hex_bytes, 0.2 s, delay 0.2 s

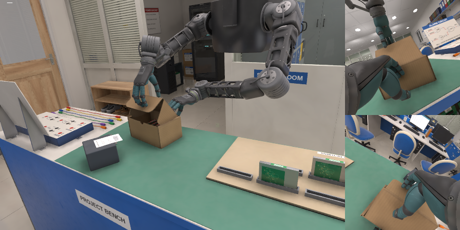R -115 271 901, 18 98 7, -62 17 -77, 72, tips 15 4 124, 21 89 125, 4 93 125, -13 90 121. L -49 404 1013, -55 79 -27, 51 57 64, 49, tips 15 -14 125, 21 -79 126, 4 -77 125, -13 -80 122. Base. Camera 465, -4 36 93, 99 10 0

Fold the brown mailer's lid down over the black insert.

7F77DC85F85A7ED80A46B80075B8017FF85680080B80D80880080080080080080080080080076B8008008008008008008017EF808800800800800800800
